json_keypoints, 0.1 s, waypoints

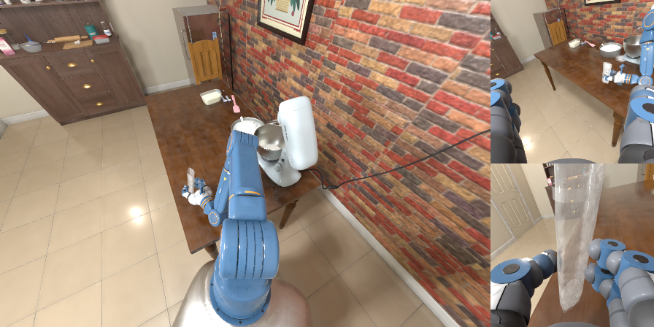R 382 -432 119, 88 -47 -9, -48 -83 -28, 24, tips 0 -22 116, 16 25 118, -15 24 117. L 498 91 496, 14 -97 -20, -99 -12 -12, 115, tips 0 72 116, 15 -71 117, -15 -71 117. Camera 3 -74 825, 19 -62 -76, -95 -30 0
{"right": {"points": [276.9, -375.4, 129.9, 392.6, -413.9, 124.8, 371.3, -450.7, 112.4], "thumb": [0.0, -22.4, 115.6], "index": [15.6, 24.8, 117.8], "middle": [-15.1, 24.1, 117.4]}, "left": {"points": [481.0, 207.6, 520.0, 431.9, 83.1, 487.8, 564.6, 99.5, 503.8], "thumb": [0.0, 72.0, 115.6], "index": [15.2, -70.7, 117.3], "middle": [-15.2, -70.7, 117.3]}}

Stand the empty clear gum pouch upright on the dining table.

{"right": {"points": [287.3, -364.6, 75.4, 401.8, -402.2, 66.4, 389.3, -428.8, 66.2], "thumb": [0.0, -19.3, 114.4], "index": [15.4, 21.0, 116.5], "middle": [-15.3, 21.5, 116.6]}, "left": {"points": [481.1, 207.8, 519.5, 432.1, 83.4, 487.3, 564.7, 99.7, 503.3]}}
